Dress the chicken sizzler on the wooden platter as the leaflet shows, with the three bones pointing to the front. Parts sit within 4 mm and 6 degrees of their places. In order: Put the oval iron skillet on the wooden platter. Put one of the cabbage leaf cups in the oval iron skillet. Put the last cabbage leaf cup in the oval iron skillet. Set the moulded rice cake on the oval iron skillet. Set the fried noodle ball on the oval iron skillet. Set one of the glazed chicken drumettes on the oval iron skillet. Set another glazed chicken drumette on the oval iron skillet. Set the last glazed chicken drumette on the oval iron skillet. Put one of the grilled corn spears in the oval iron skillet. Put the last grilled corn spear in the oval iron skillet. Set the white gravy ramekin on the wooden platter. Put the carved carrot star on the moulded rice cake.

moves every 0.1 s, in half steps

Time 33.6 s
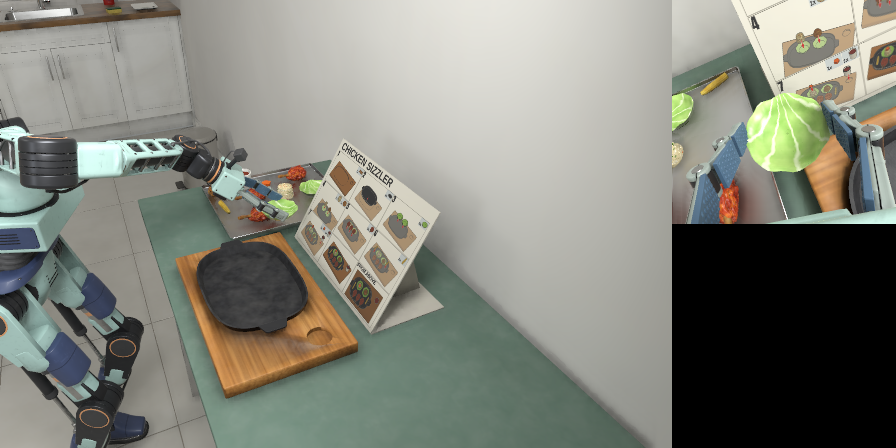C532 R459674550577562519524500403088e373601464

R470504398500510502500
R474510399500510500500
R478516398500508500500e423500452
R483522401500508500500e426508455
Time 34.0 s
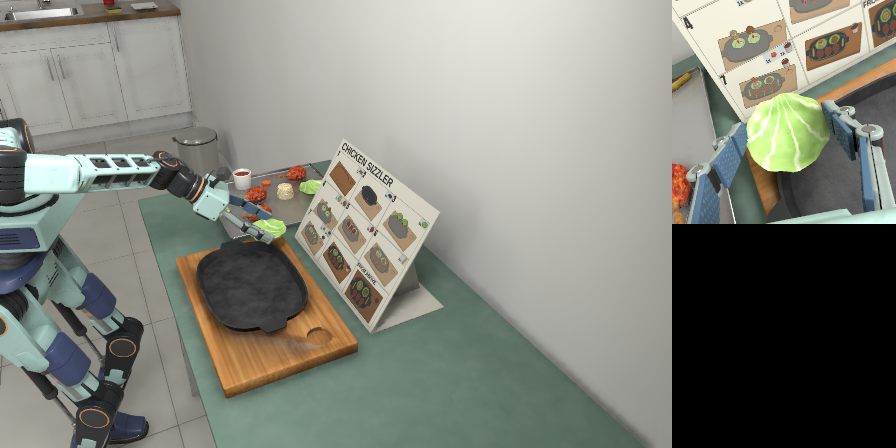C532 R454676528577562514518500402088e356600452

R490530406500508500500e438514465
R495536422500506502500e452520475
R498538449
R499532476500502500500
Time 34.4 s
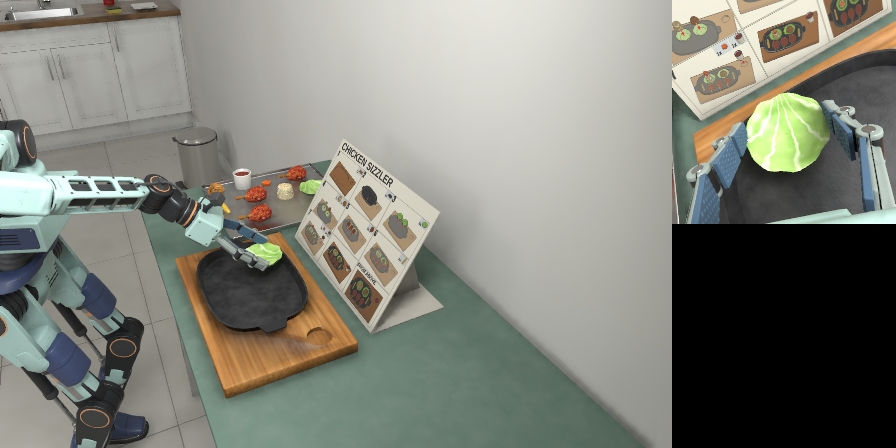C532 R453684514577562512514501401088e345605446

R500518490
hold
hold
hold
R496508501
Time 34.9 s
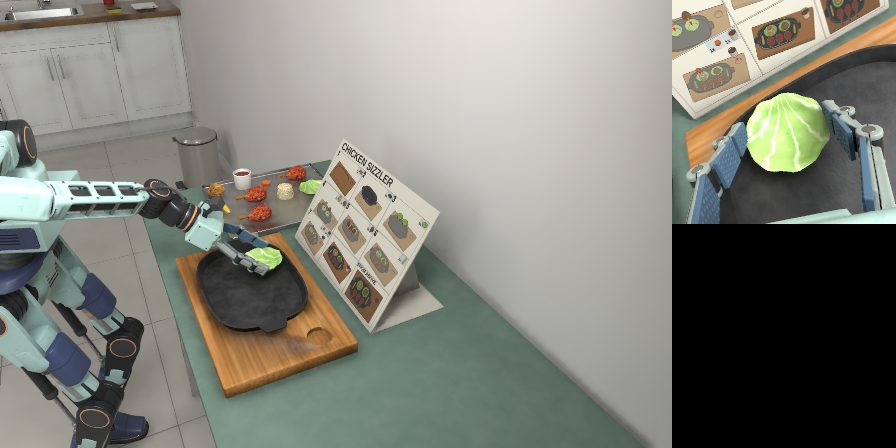C532 R453685513578562511514501401088e345607445

R492514502500502500500
R494514499
R498512500
hold
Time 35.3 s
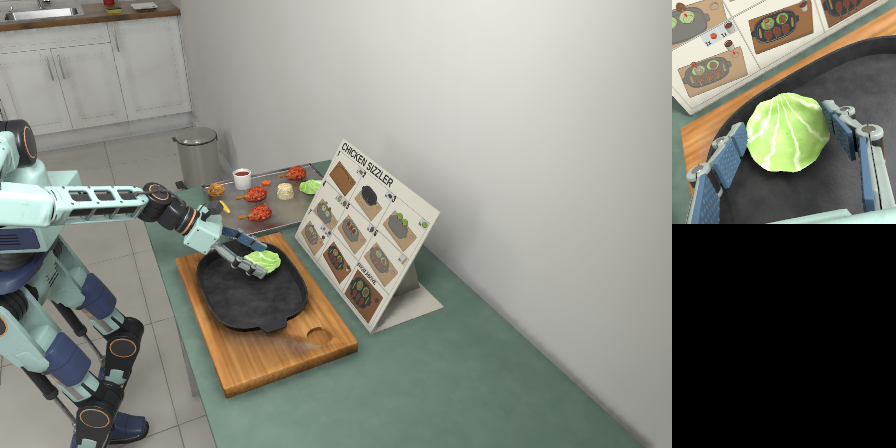C532 R452688513578562510513501401088e345610445

R500502500
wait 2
R500502500500500500515
hold
R500500500
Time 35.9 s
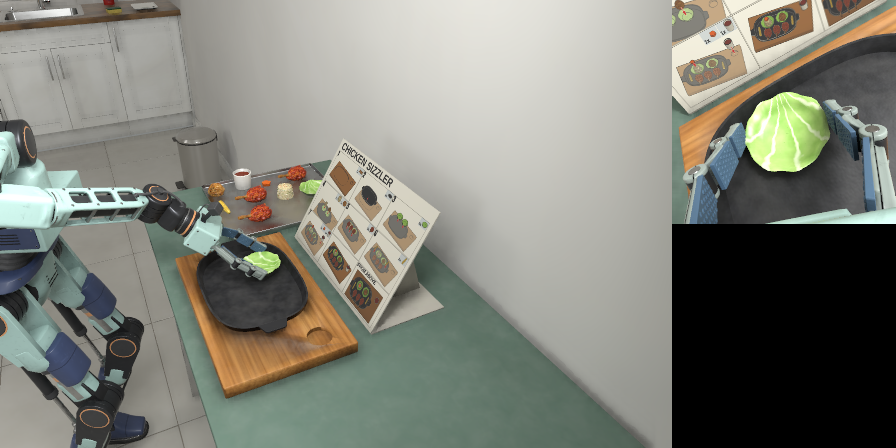C532 R452689513578562510513500401097e345610445

hold
hold
hold
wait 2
R491480498
